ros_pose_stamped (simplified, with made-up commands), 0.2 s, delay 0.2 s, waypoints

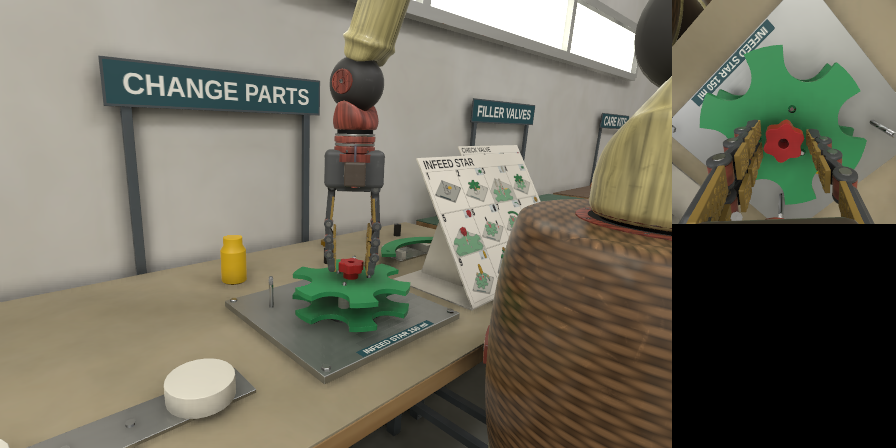R 428 -67 927, 0 0 -100, 91 42 0, 49. Base. Camera 182 525 1140, 41 -88 -23, -90 -43 2
pose: {position: {x: 0.4280, y: -0.0665, z: 0.9270}, orientation: {x: -0.541, y: -0.841, z: -0.001, w: 0.002}}
gripper: {position: 0.0487}
base: {forward: 0.0000, left: 0.0000, turn_left: 0.000}

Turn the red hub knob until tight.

pose: {position: {x: 0.4282, y: -0.0667, z: 0.9279}, orientation: {x: -0.304, y: -0.953, z: -0.001, w: 0.001}}
gripper: {position: 0.0348}
base: {forward: 0.0007, left: 0.0003, turn_left: 0.000}
